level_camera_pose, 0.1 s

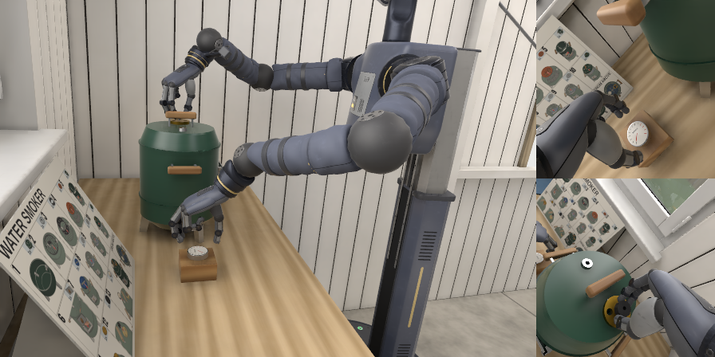R -231 174 1095, 1 100 0, -73 1 -68, 19, tips 15 29 124, 24 63 126, 6 63 125, -11 43 56, -22 42 50. L -124 408 819, 0 100 1, 100 0 1, 66, tips 15 -6 125, 23 -87 125, 6 -87 125, -10 -40 66, -22 -40 59. Base. Camera 1251, 3 30 95, 100 -8 0
R442544524501600500427501432019t500500500i500500500m500500500r500500500l500500500 L469602455500600501600500501066t500500500i500500500m500500500r500500500l500500500 B500500500

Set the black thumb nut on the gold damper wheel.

R442544524501600500404501473004t502514496i499491497m500493497r501500500l501499500 L469602455500600501600500501065m499500500l500500499
